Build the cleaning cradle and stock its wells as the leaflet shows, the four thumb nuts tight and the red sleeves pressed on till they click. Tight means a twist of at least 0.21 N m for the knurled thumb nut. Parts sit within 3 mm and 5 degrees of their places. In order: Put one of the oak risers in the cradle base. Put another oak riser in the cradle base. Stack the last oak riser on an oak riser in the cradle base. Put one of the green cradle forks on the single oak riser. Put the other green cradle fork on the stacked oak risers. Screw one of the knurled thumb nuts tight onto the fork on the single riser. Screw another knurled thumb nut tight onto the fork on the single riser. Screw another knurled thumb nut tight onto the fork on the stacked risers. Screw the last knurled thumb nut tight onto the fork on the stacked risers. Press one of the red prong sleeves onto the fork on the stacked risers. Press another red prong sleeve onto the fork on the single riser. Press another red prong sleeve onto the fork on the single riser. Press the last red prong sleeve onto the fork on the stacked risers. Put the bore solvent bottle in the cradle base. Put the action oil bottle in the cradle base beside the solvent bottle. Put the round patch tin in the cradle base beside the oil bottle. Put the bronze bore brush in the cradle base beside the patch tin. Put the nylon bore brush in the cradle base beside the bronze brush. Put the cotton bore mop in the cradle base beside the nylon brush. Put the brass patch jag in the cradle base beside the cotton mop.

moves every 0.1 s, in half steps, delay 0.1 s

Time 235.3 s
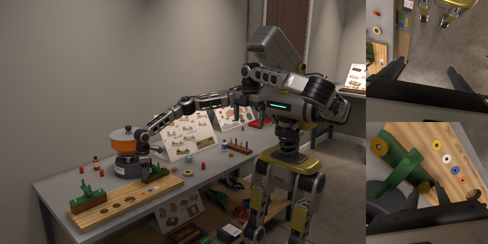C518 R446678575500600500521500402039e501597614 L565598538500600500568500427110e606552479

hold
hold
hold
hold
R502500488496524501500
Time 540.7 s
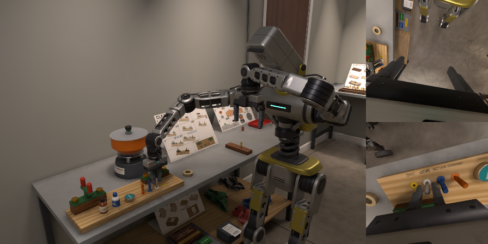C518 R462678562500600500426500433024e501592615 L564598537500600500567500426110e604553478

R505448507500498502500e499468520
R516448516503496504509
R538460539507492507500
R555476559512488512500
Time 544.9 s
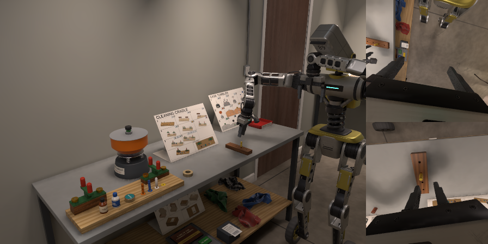C518 R585664678484598513437500422033e611585736 L666598630500600500567500426110e706553571

hold
hold
R504514501
R509524505
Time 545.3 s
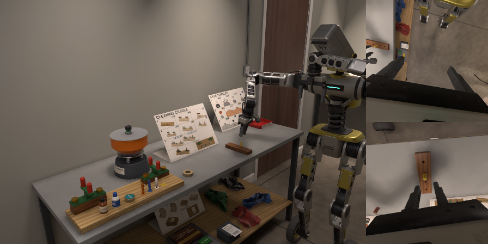C518 R586665679484598513437500422033e612585737 L668598632500600500567500426110e708553572

R507524505
R502518502
R500510500
hold
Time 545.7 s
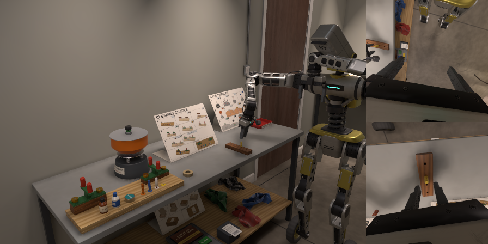C518 R587669680484598513437500422033e612586737 L668598632500600500567500426110e707553572

hold
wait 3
R502500502
hold
hold
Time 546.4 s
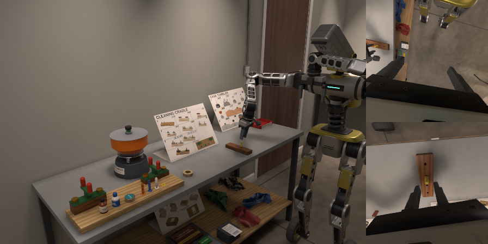C518 R588670680484598513437500422033e612586737 L668598632500600500567500426110e708553572

hold
R498520502
R494538503
R493542505
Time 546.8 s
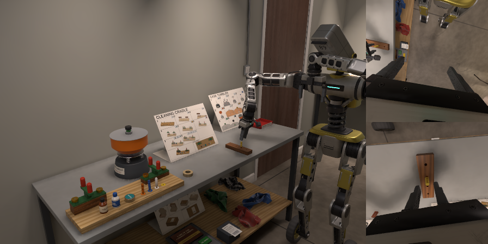C518 R588673681484598513437500422033e612587737 L668598632500600500567500426110e708553572

R495538505
R497528505
R496518503
R498510500
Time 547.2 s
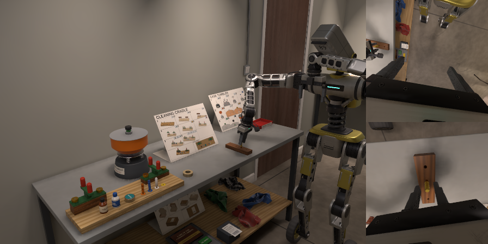C518 R586680681484598513437500422033e611589734 L668598632500600500567500426110e708553572

hold
hold
R500500502500500500467
hold
R500500500
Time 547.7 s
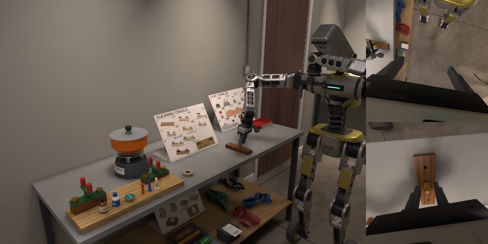C518 R586681681484598513437500422023e611590734 L668598632500600500567500426110e708553572

hold
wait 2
R500480500
R500458498
R497434492500498500500
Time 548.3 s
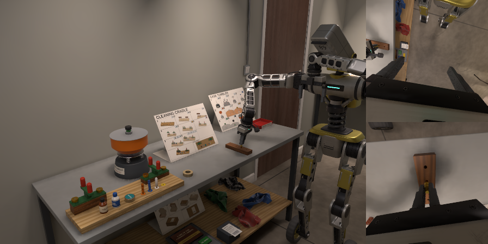C518 R586679682484598513437500422010e611589735 L668598632500600500567500426110e708553572

R492420485502496500500e501476508
R485426468502492500500e494476485
R477442451500490500500e485480468
R475462451500490500500e482488460
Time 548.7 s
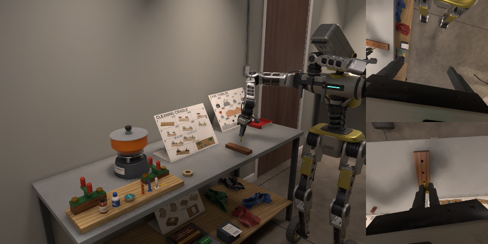C518 R584662676483598513441500420010e610584734 L668598632500600500567500426110e707553572

R480474458500492500500e487488465
R486484470500494500500
R489488479500496500500
R494492489
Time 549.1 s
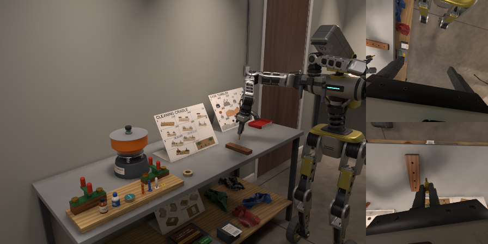C518 R580657669483598512445501417010e609582728 L668598632500600500567500426110e708553572

hold
hold
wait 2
B501500500
B506500500
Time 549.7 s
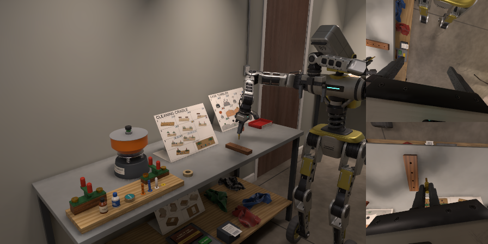C518 R579656667483598512445500416010e608582727 L668598632500600500567500426110e708553572

B514500500
B522500500
B529500500
B535500500
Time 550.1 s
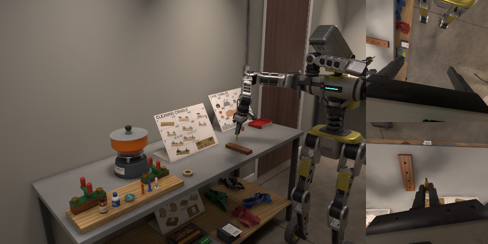C518 R573656661483598512445500416010e602582721 L661598626500600500567500426110e701553566

B541500500
B547500500
B553500500
B558500499
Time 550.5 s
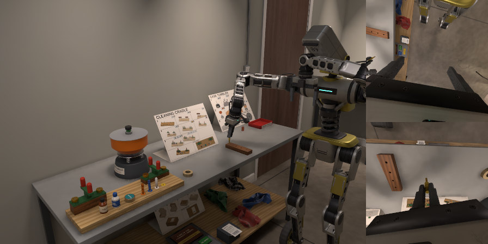C518 R560656650483598512445500416010e591582712 L648598614500600500567500426110e691553557

B562500499
B565500500
B567500500
B569500500
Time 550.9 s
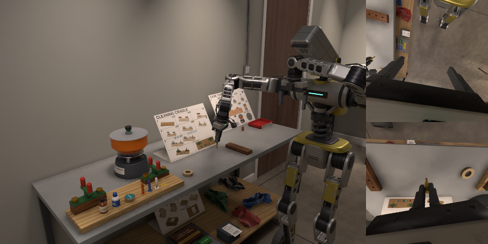C518 R537656629483598512445500416010e565582689 L625598593500600500567500426110e665553534

B571500500
B571500500
B571500499
B570500499
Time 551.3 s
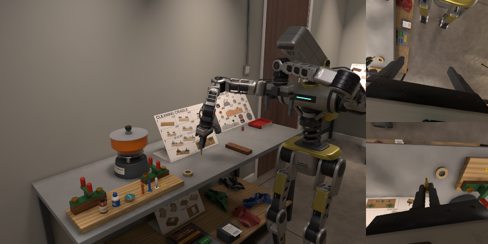C518 R513656608483598512445500416010e542582668 L601598573500600500567500426110e641553513

B568500500
B565500500
B562500500
B558500500
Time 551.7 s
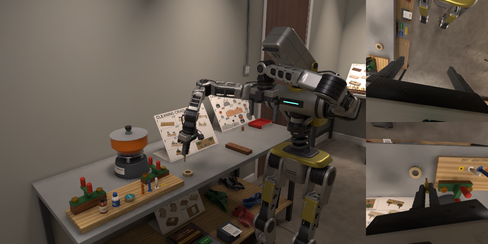C518 R494656591483598512445500416010e526582654 L582598555500600500567500425110e625553498

B553500500
B548500500
B543500500
B536500500
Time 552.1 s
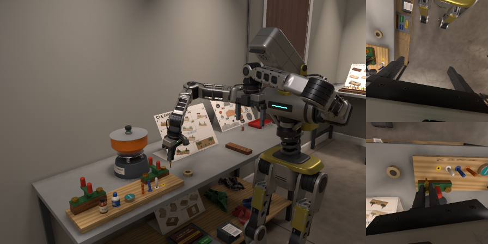C518 R477656576483598512445500416010e508582638 L565598540500600500567500425110e607553483

B529500500
B523500500
B516500499
B508500499
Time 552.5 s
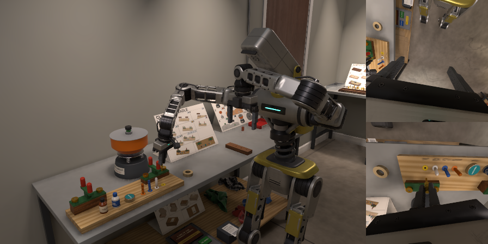C518 R468656568483598512445500416010e498582629 L556598532500600500567500425110e597553473

hold
hold
hold
hold
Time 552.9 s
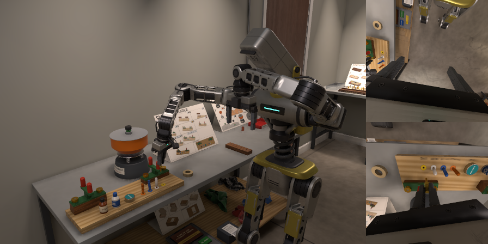C518 R467656568483598512445500417010e496582628 L556598532500600500567500425110e595553472

hold
hold
R505520503
R509542505
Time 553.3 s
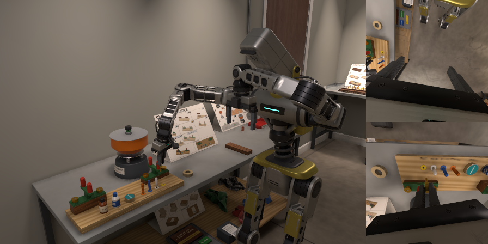C518 R467657568483598512445500417010e496582628 L555598532500600500567500425110e595553472

R509552505
R506552503498498500500
R504540501
R502526502
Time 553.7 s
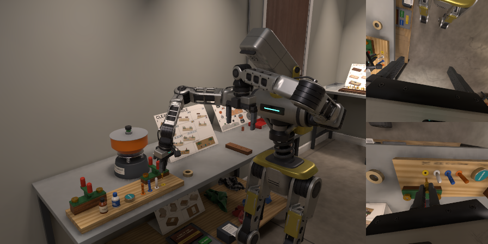C518 R469668569483598511446500416010e496585627 L555598532500600500567500425110e595553472

R500512500
hold
R500500500
hold
R500502500
R502512500
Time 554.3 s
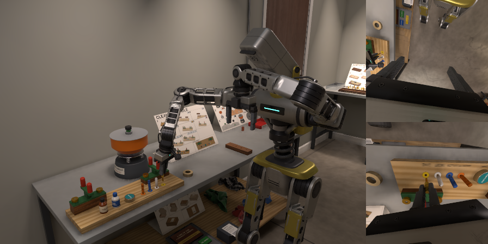C518 R469670569483598511446500416010e496587626 L555598532500600500567500425110e595553472

R502522500
R502524500
R500520502
R500514500
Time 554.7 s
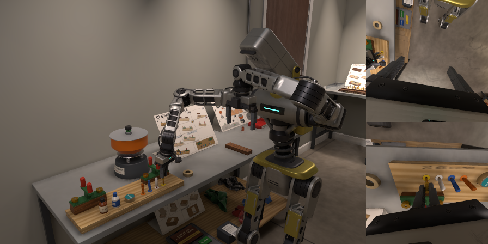C518 R470675569483598511446500416010e495588625 L555598532500600500567500425110e595553472

R500510500
hold
hold
hold
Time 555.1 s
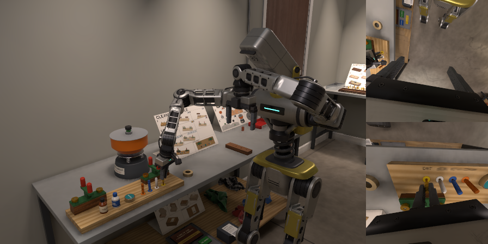C518 R469676569483598511446500416010e495589625 L555598532500600500567500425110e595553472

R500508500
R500516500e496500488
R500516500
R500510498
hold
